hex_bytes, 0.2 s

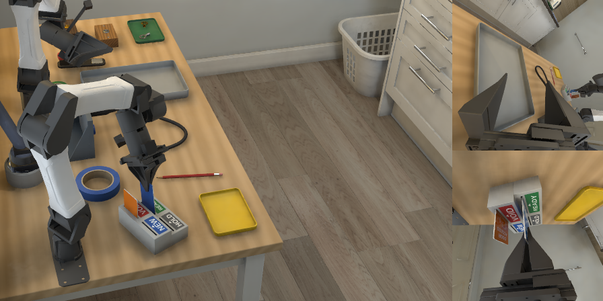R -127 1181 1356, 36 83 -42, 76 -1 65, 1. L -294 1154 1947, 89 32 -32, -7 -60 -79, 75. Camera 1283, 3 62 79, 100 -5 0

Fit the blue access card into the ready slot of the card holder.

8297FF7F67F77FC7F9FFF800800800800800800000
